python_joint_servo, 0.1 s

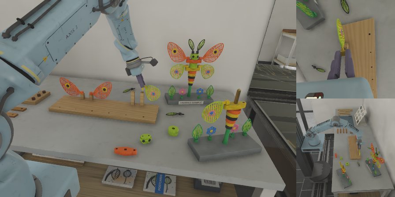R joints 20 54 19 79 -64 65 -87, 664 -174 130, 0 -37 -93, -100 0 0, 11. Torso joints 585. Base. Camera -126 -317 464, 88 13 -45, 16 -99 4
arm.servo_j([0.352, 0.936, 0.327, 1.383, -1.120, 1.127, -1.523])
arm.gripper.move(0.011)
torso.move(0.585)
base.move(0.000, 0.000, 0.000)

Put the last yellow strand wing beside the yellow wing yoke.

arm.servo_j([0.395, 0.871, 0.330, 1.416, -1.110, 1.135, -1.589])
arm.gripper.move(0.009)
